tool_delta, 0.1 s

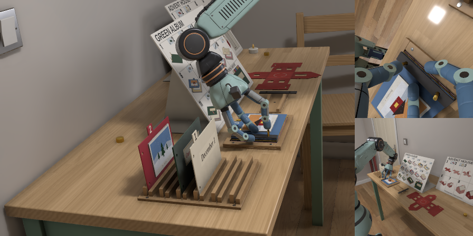R 135 466 1098, 51 84 -16, -80 54 26, 36, tips 0 -27 147, 23 13 146, -21 11 145. Base. Camera 503, -4 35 93, 99 11 0

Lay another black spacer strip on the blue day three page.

R500501502500500500509t500501500i500500500m491513505 B500500500
